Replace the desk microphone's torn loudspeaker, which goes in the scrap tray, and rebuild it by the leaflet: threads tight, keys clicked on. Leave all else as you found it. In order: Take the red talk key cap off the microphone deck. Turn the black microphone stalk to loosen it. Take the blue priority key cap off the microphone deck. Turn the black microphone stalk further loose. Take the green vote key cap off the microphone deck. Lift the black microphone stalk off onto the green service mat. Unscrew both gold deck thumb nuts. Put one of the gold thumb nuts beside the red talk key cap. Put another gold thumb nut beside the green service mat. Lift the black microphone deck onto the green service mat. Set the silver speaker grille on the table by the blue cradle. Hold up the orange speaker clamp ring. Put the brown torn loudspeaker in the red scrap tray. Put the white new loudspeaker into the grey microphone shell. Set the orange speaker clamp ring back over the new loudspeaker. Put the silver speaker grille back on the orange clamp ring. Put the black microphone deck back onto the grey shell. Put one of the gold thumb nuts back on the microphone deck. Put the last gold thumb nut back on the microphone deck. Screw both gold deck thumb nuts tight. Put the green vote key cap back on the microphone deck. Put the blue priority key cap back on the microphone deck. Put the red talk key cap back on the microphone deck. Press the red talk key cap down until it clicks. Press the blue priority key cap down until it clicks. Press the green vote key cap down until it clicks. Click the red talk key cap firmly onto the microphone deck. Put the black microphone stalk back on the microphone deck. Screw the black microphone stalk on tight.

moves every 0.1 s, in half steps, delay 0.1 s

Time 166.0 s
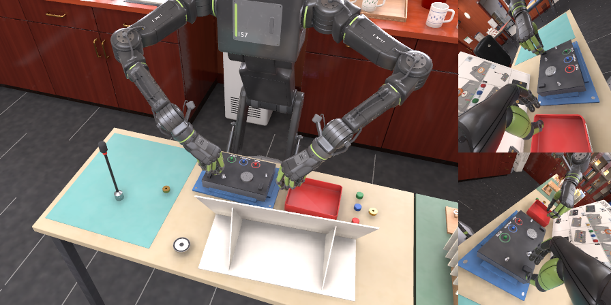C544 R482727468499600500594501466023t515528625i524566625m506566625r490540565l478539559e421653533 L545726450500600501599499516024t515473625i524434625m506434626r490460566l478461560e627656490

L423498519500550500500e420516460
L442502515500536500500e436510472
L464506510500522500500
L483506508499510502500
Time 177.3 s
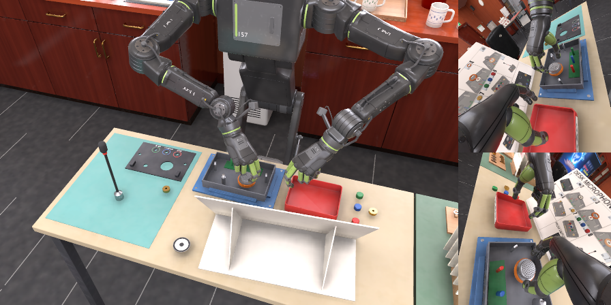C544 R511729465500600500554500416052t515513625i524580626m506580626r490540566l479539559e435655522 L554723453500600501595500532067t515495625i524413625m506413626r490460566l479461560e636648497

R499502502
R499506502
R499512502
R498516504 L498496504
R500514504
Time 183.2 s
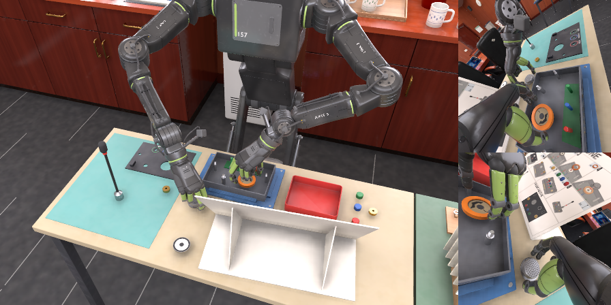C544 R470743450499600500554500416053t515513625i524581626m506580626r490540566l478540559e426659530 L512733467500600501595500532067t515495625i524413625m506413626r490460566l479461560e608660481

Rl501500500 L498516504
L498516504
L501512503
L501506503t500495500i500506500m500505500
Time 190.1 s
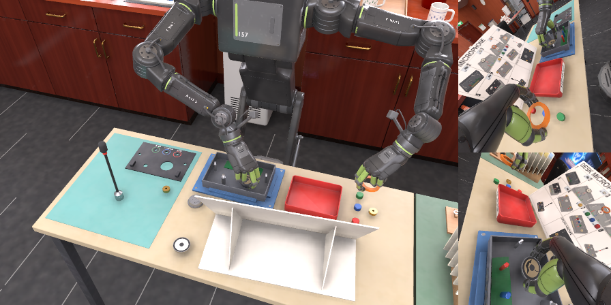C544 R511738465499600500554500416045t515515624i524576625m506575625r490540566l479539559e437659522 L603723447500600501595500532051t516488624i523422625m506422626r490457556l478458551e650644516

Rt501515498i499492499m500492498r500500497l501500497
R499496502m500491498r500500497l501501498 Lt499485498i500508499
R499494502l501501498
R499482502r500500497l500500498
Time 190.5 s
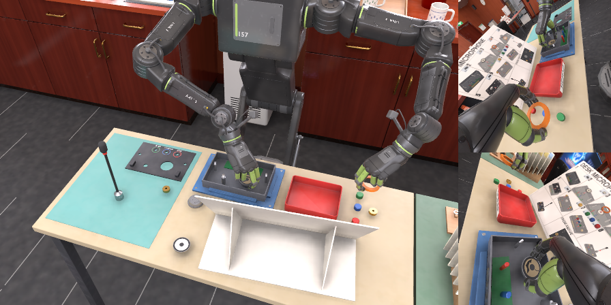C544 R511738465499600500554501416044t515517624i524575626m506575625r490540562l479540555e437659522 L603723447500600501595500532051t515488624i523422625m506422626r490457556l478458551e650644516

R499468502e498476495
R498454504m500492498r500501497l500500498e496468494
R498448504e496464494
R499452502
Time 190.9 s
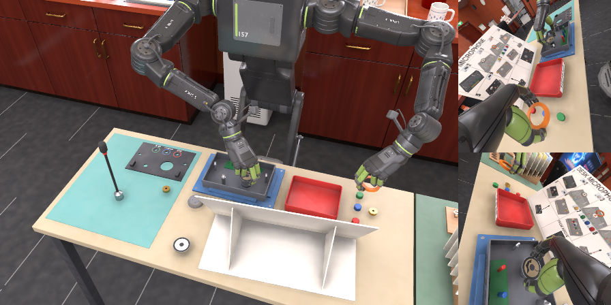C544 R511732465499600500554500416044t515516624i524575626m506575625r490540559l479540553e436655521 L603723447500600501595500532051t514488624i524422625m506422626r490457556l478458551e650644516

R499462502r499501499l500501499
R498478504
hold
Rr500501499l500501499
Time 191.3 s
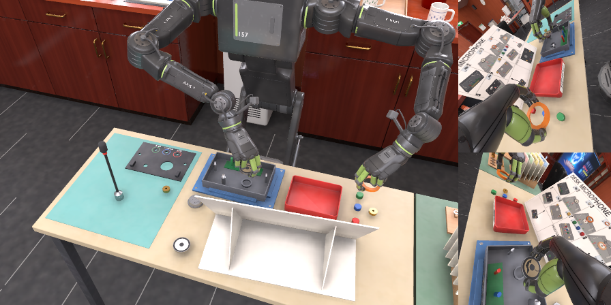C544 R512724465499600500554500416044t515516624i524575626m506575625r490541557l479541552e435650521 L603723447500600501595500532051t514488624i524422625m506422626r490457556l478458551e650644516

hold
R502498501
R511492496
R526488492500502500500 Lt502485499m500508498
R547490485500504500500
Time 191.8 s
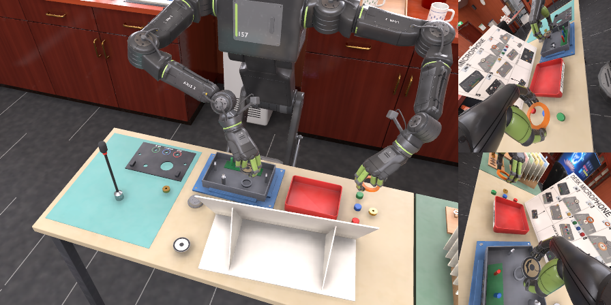C544 R513724465499600500554500416044t515516624i524575626m506575625r490542556l478542551e436650520 L603723447500600501595500532051t514488624i524422625m506422626r490457556l478458551e650644516

R568496477500506500500
R583498470500506500500e585510465
R591498468498506499500
R596502466498506499500e598538480
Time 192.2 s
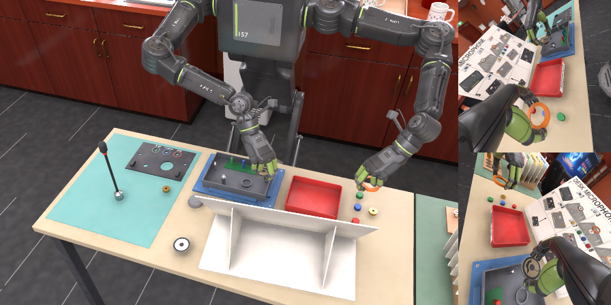C544 R526723459499600501551501414044t515516624i524575626m506575625r490542556l478542551e449652514 L603723447500600501595500532051t515488624i524422625m506422625r490457556l478458551e650644516

R593510467498506499500e603566493
R585520470498506499500e603576507
R573526472498506499500e599566516
R551524482497504501500e580540513
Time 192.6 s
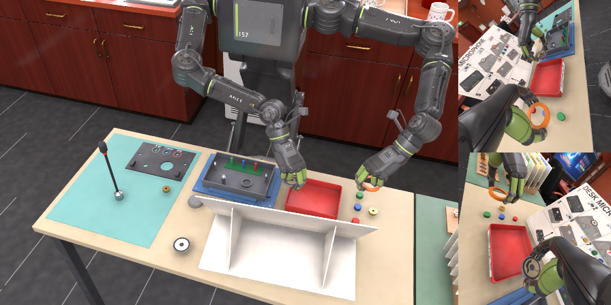C544 R547726451500600501547501412044t515516624i524575626m506575625r490542556l478542551e471663512 L603723447500600501595500532051t515488624i524422625m506422625r490457556l478458551e650644516

R532518489497502501500
R513508495
R502500501498502499500
hold
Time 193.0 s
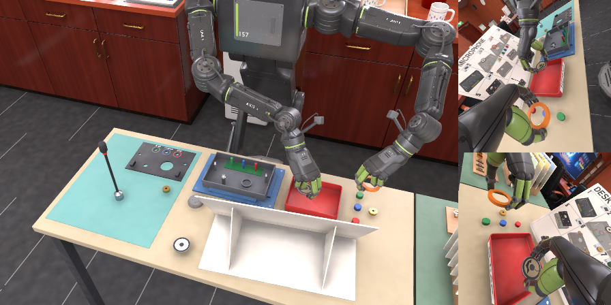C544 R556730448499600501546501411044t515516624i524575626m506575625r490542556l478542551e483668514 L603723447500600501595500532051t515488624i524422625m506422625r490457556l478458551e650644516

R498498504498500499500
hold
R498498504
R498506504
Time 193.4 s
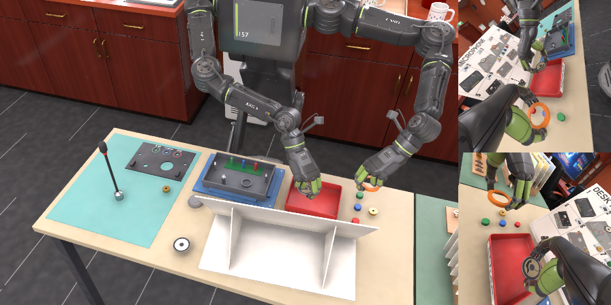C544 R555731448499600500545500411044t515516624i524575626m506575625r490542556l478542551e483668515 L603723447500600501595500532051t515488624i524422625m506422625r490457556l478458551e650644516

R498518504
R498530504
R498536504
R498532504500500500500
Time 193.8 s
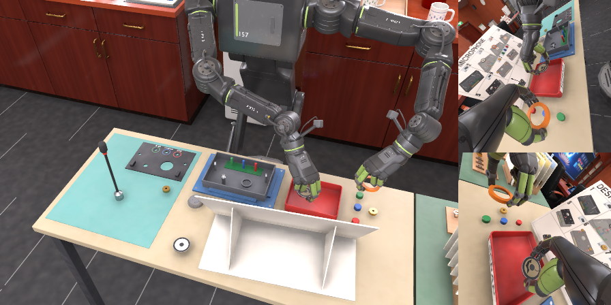C544 R555735448499600500545500411044t515516624i524575626m506575625r490542556l478542551e484671515 L603723447500600501595500532051t515488624i524422625m506422625r490457556l478458551e650644516

R498522504t500511499i500494499m500494499 Lt500484498
R498512504t500504500i500498500m500498500
R498504504t500499500i500501500m500501500
Rt500497500i500504500m500503500
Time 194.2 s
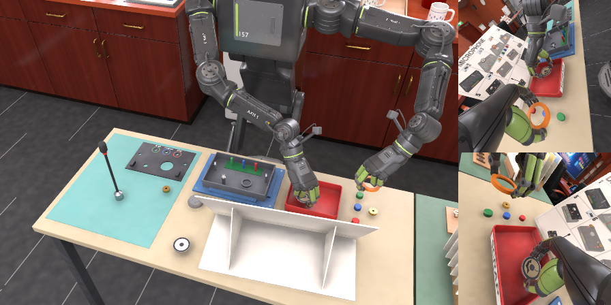C544 R555741448499600500545500411045t514516625i524575626m506575626r490542556l478542551e486673517 L603723447500600501595500532051t515488624i524422625m506422625r490457556l478458551e650644516

Rt500495500i500506500m500505500
Rt501493500i500508500m500509500r500500503l500498504
Rt501496500i500505500m500506500r500499504l500499503
Rr500498507l501498506
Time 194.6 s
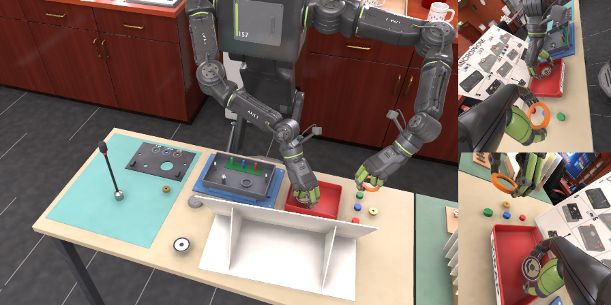C544 R555741449499600500545500411055t514511625i524581626m506581626r490542557l478541552e486673517 L603723447500600501595500532051t515488624i524422625m506422625r490457556l478458551e650644516

R498488504t500501500l500500503 L490496506
R498476504r500500504l500500503 L479496512
R494460504r500500502l500500502 L459496521
R488444507r500500502e474472485 L439498531
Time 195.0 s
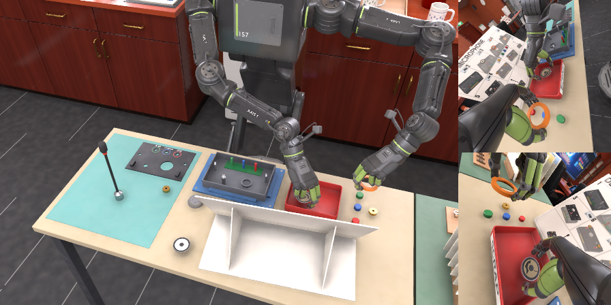C544 R555740449499600500545500411059t515509625i524584626m506584626r490540563l478540557e485673517 L602723447500600501595500532051t515488624i524422625m506422625r490457556l478458551e650644516

R471440515 L420498537
R449450523r500500501l501500501 L406496544
R428466530502502501500 L397496549e490502480
R409484532l500499501 L397498549e486504473
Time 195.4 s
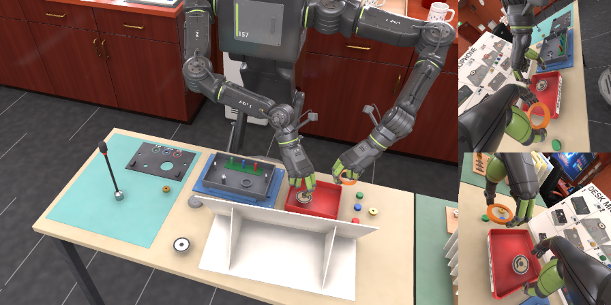C544 R549728451499600499545500411059t515510625i524584626m506584626r490540565l478540559e474668514 L585723455500600501595500532051t515488624i524422625m506422625r490457556l478458551e650644515

R392496531500502500500l500499501 L403496545e480504466
R381500528500502500500 L416498542
R372498519503502499500 L431496534
R367500510503502499500e401486541 L452498526
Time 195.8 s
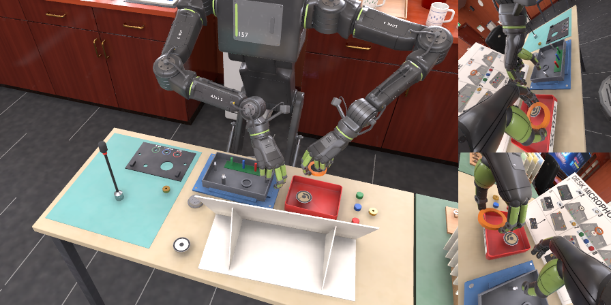C544 R527726457499600499543500410059t515510625i524584626m506584626r490540566l479539560e451668518 L564723465500600501595500532051t515488624i524422625m506422625r490457556l478458551e646645508

R365498496500504500500e412478540 L473498516
R366498483
R370498471502502501500 L498498504
R374496458
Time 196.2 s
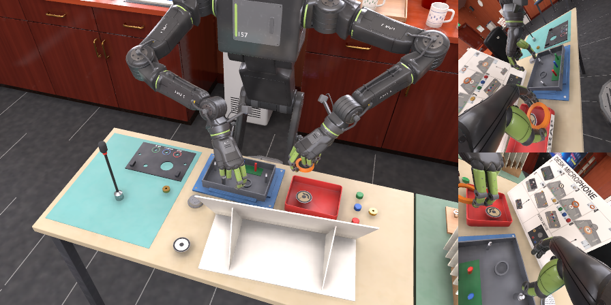C544 R498726456499600500541500409059t515510625i524584626m506584626r490540566l479539560e430664528 L557723468500600501595500532051t515488624i524422625m506422625r490457556l478458551e644647505

R384498450500502500500
R393500445500504500500
R406506447
R422516450
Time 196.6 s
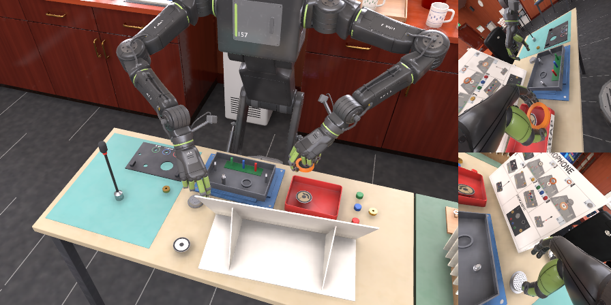C544 R472726446499600501540501408059t515510625i524584626m506584626r490540566l479539560e425661532 L557723468500600501595500532051t515488624i524422625m506422625r490457556l478458551e644646505

R444524460
R463520471
R480512486497502501500
R491504496
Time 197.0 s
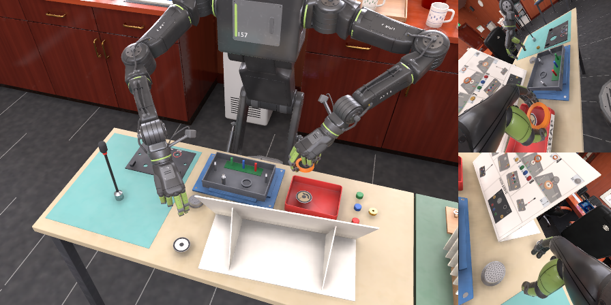C544 R458730436499600501539501408059t515510625i524584626m506584626r490540566l479539560e429664529 L557723468500600501595500532051t515488624i524422625m506422625r490457556l478458551e644646506

hold
R500498504500500500500
hold
B503501500
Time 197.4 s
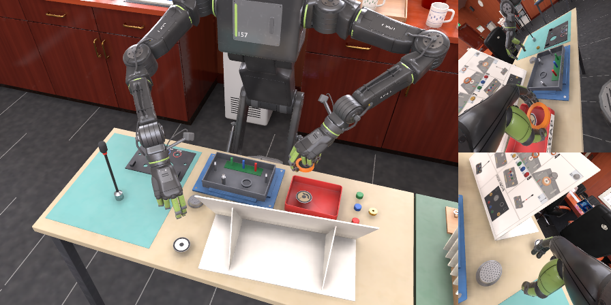C544 R457731436499600500538501408059t515510625i524584626m506584626r490540566l479539560e430665529 L557723468500600501595500532051t515488624i524422625m506422625r490457556l478458551e644646506

B513506500
B525511500
B535516500
B541518500
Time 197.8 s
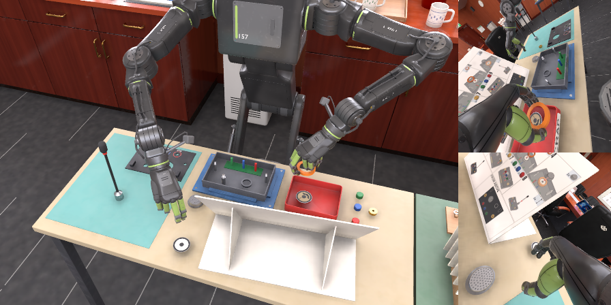C544 R458730431499600500538500408059t515510625i524584626m506584626r490540566l479539560e431665523 L558722464500600500595500532051t515488624i524422625m506422625r490457556l478458551e644647499

B541518500
B534515500
B523510500
B510504500
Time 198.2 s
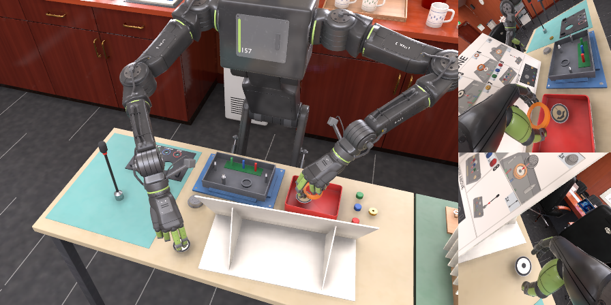C544 R460732410499600501538501408059t515510625i524584626m506584626r490540566l479539560e432665504 L559724442500600502595500532051t515488624i524422625m506422625r490457556l478458551e646646481

hold
hold
hold
Lt502484498
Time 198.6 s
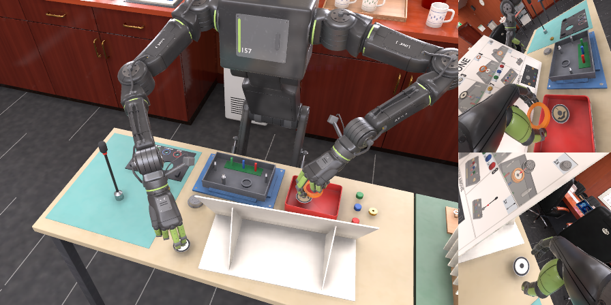C544 R459730410499600500538500408059t515510625i524584626m506584626r490540566l479539560e431664502 L559722442500600500595500532051t515488624i524422625m506422625r490457556l478458551e646646479

hold
hold
hold
hold
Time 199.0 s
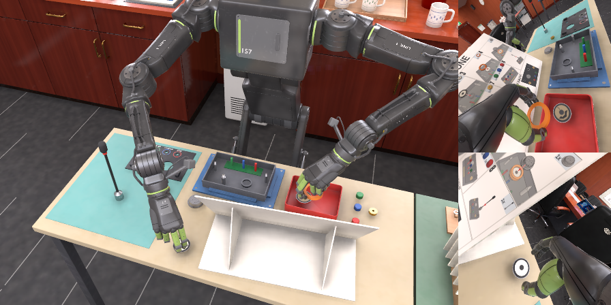C544 R460732408499600501538501408059t515510625i524584626m506584626r490540566l479539560e432665502 L560723441500600501595500532050t516488624i524422625m506422625r490457556l478458551e646647478

R508502502500496500500
R516512499500492500500
R516522499500492500500
R507528499
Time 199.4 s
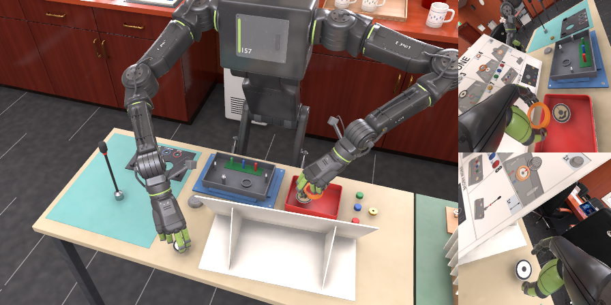C544 R462734408499600501542501409059t515510625i524584626m506584626r490540566l479539560e434666501 L560723441500600501595500532050t516488624i524422625m506422625r490457556l478458551e646646479

R502530501
R500528504
R500520504 Lt500484498
R498514504t500505500i500495500m500495500
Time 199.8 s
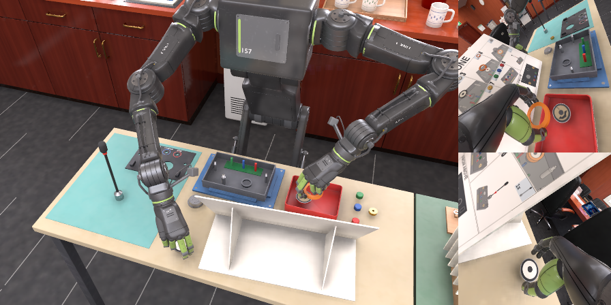C544 R463740408499600501543501410059t515510625i524584626m506584626r490540566l479539560e438669500 L559723441500600501595500532050t516488624i524422625m506422625r490457556l478458551e646646479

R499506502 L499498502
R499502502i500495500m500495500
Rt500504500i500495500m500494500
Rt500504500i500495500m500494500
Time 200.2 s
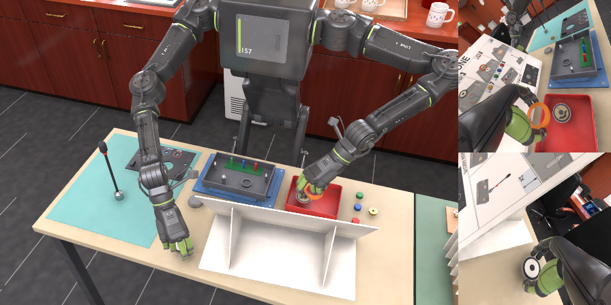C544 R462742408499600501543501410050t515514625i524579626m506579626r490540566l479539560e439671500 L560723441500600501595500532050t515488624i524422625m506422625r490457556l478458551e646646479

Rt500504500i500494500m500494500
Rt500501500i500499500m500499500
Rt500507499i499497499m500497498l500500499
Rt501513498i499495499m500495498r500500497l501500497
Rt501516498i499493499m500493498
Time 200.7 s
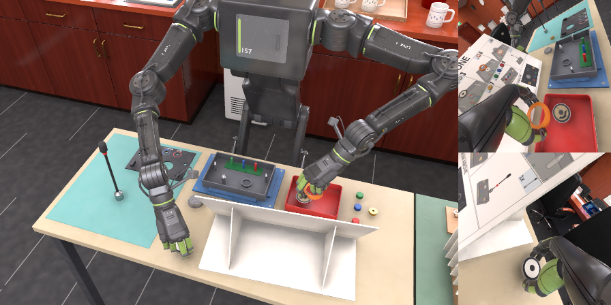C544 R462742408499600501543501410046t515515625i524575626m506575626r490540566l479539560e439671500 L560723441500600501595500532050t515488624i524422625m506422625r490457556l478458551e646646479

Rr500500497l501501497
R500492504500498500500t501515498i499491499m500491498r500500497l501501497
R500484504
R497476505500498500500r500500497l500500498
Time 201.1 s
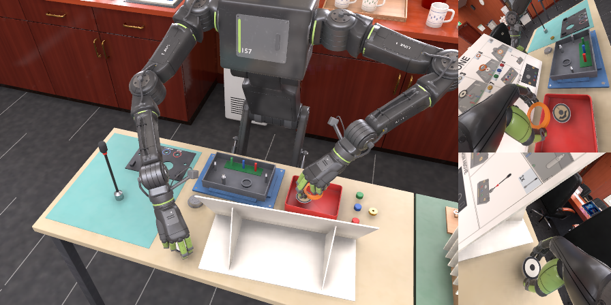C544 R462742408499600501543501410043t515517625i524575626m506575625r490540562l479540556e439671500 L560723441500600501595500532050t515488624i524422625m506422625r490457556l478458551e646646479

R495466506500496500500m500492498r500500497l500500498
R494460508498494499500
R496464509500494500500i499492498r500501497l500501498
R497472507500496500500
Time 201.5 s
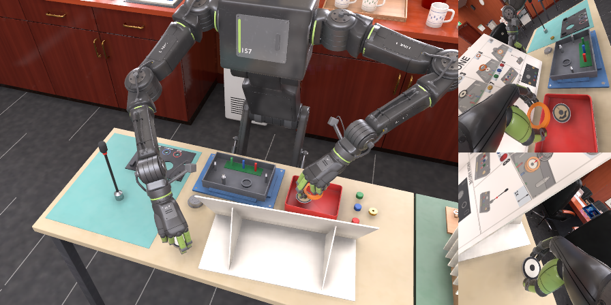C544 R462736409499600500546501411043t515516625i524574626m506574625r490540559l479540553e435668501 L560723441500600501595500532050t515488624i524422625m506422625r490457556l478458551e646646479

R500484504
hold
Rt500515497r499501499l500501499
Lt499485498
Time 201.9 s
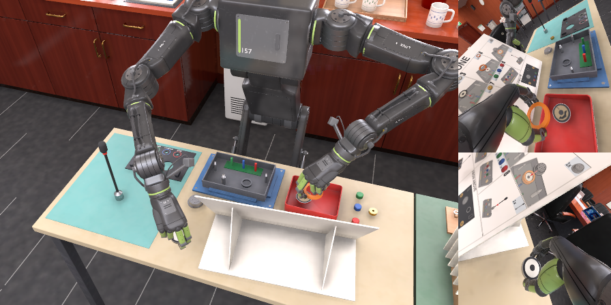C544 R462732409499600500547501412043t515516625i524574625m506574625r490541557l479541552e434667501 L560723441500600501595500532050t515488624i524422625m506422625r490457556l478458551e646646479

R498496504 B499500500
Rt501516497i499493499r500502499 B491496500
B478489500
B465483499
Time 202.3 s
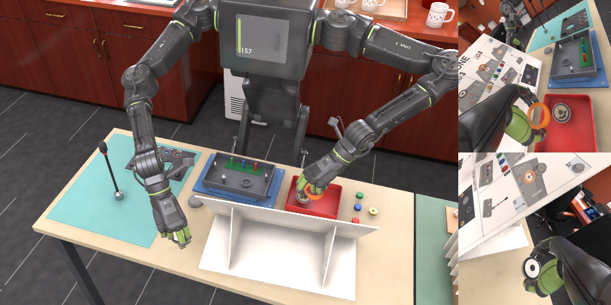C544 R462733410499600501547501412043t515516624i524574625m506574625r490542556l478542551e433666503 L560723442500600501595500532051t514488624i524422625m506422625r490457556l478458551e646646480

R495490515498500499500 B457479499
Lt502484498 B456479499
B462482499
B475488499
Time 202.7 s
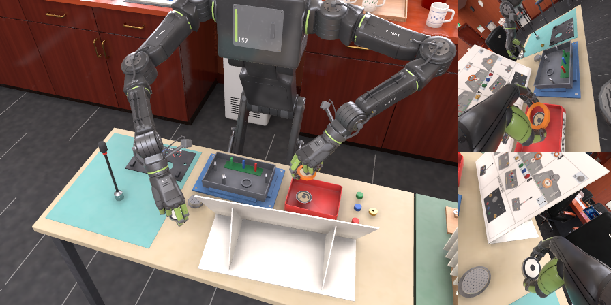C544 R458731431499600500547500412043t515516624i524574625m506575625r490543556l478542551e430666523 L557722463500600500595500532051t514488624i524422625m506422625r490457556l478458551e644646499

R503506488
hold
hold
hold
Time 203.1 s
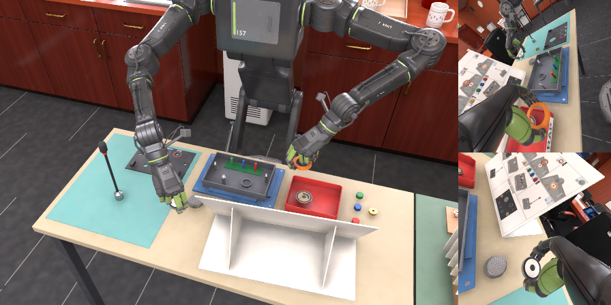C544 R458732438499600500547501412043t515516624i524574625m506575625r490543556l478542551e431667529 L556723469500600501595500532050t515488624i524422625m506422625r490457556l478458551e642647505

hold
hold
hold
hold
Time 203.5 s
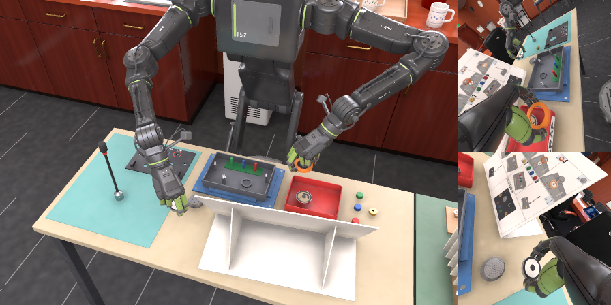C544 R458732437499600501547501412043t515516624i524574625m506575625r490543556l478542551e430666529 L556723468500600501595500532050t515488624i524422625m506422625r490457556l478458551e643646505

hold
hold
R513484510
R527470522
